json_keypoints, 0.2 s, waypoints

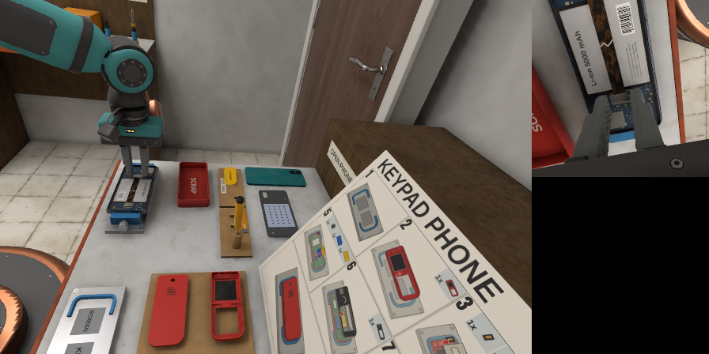R 401 233 50, 0 0 -100, -99 -16 0, 20. Camera 628 -303 450, 8 82 -57, 99 1 15
{"arm": {"points": [401.2, 233.6, 170.5, 420.9, 236.4, 50.4, 381.0, 230.0, 50.5]}}

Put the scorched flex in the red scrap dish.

{"arm": {"points": [400.5, 233.7, 162.8, 420.3, 236.5, 42.7, 380.3, 230.2, 42.8]}}
